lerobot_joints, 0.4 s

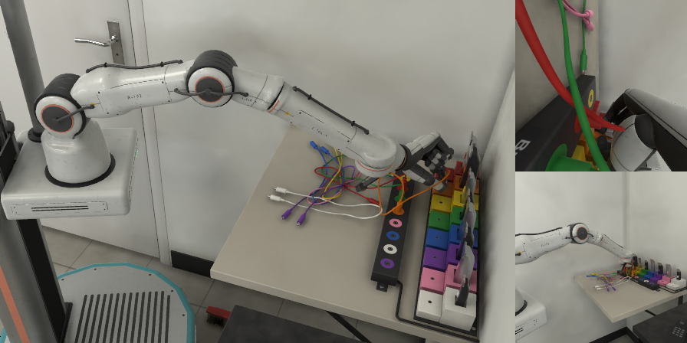R joints 10 68 51 -77 -38 17, 1004 -51 44, 80 -21 -56, 32 94 9, 0, tips 21 54 154, 26 79 158, 9 64 89, -14 61 80, -31 59 72. Torso joints 525. Base. Camera 392 -1119 919, 8 79 -61, 100 -9 2
{"j1.pos": 10.3, "j2.pos": 68.4, "j3.pos": 51.4, "j4.pos": -77.2, "j5.pos": -38.0, "j6.pos": 17.0, "grip.pos": 0, "thumb_x.pos": 21.0, "thumb_y.pos": 53.7, "thumb_z.pos": 154.2, "index_x.pos": 26.1, "index_y.pos": 79.4, "index_z.pos": 158.3, "middle_x.pos": 9.0, "middle_y.pos": 63.8, "middle_z.pos": 89.4, "ring_x.pos": -14.2, "ring_y.pos": 61.3, "ring_z.pos": 79.6, "little_x.pos": -31.1, "little_y.pos": 59.0, "little_z.pos": 72.4, "t1.pos": 524.9, "forward.pos": 0.0, "left.pos": 0.0, "turn_left.pos": 0.0}

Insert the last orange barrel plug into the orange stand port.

{"j1.pos": 10.8, "j2.pos": 70.3, "j3.pos": 50.4, "j4.pos": -74.2, "j5.pos": -39.8, "j6.pos": 16.4, "grip.pos": 0, "thumb_x.pos": 28.7, "thumb_y.pos": 82.5, "thumb_z.pos": 136.4, "index_x.pos": 32.3, "index_y.pos": 49.3, "index_z.pos": 136.3, "middle_x.pos": 9.2, "middle_y.pos": 63.2, "middle_z.pos": 88.9, "ring_x.pos": -14.6, "ring_y.pos": 61.0, "ring_z.pos": 79.9, "little_x.pos": -30.6, "little_y.pos": 59.6, "little_z.pos": 71.9, "t1.pos": 524.4, "forward.pos": 0.0, "left.pos": 0.0, "turn_left.pos": 0.0}
